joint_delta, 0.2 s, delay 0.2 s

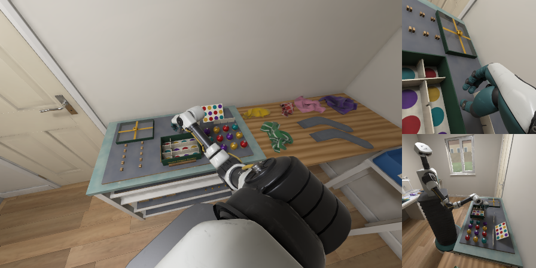R joints 19 20 89 30 -65 -21, 562 -335 103, 15 -5 -99, 94 32 12, 18, tips 15 30 124, 24 63 125, 7 64 125, -10 40 66, -21 39 59. Torso joints 447. Base. Head -42 49. Camera 50 -57 717, 49 -44 -75, -67 -74 0

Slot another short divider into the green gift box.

R537489426373541672501t500499500i500500500m500500500r500500500l500500500 B500500500
